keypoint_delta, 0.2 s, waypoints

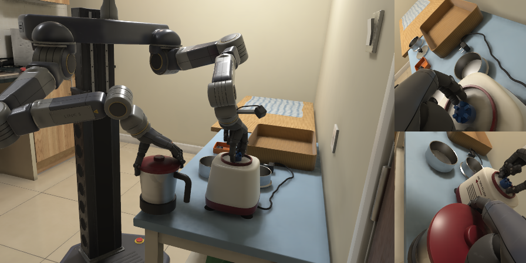R -101 374 846, 0 100 0, 82 0 58, 96, tips 15 -10 122, 22 120 114, 4 117 118, -12 116 117, -28 113 96. L 140 349 920, 0 100 0, -47 0 -88, 42, tips 15 -18 124, 24 -75 126, 6 -76 125, -10 -40 66, -21 -39 60. Base. Camera 516, 1 29 96, 100 -5 0

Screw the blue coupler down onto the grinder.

R500498501500501499500501499t497539501i497479506m502481503r503491503l500501499 L500500500503500503497500497t500501500m500501500r500500500l500500499
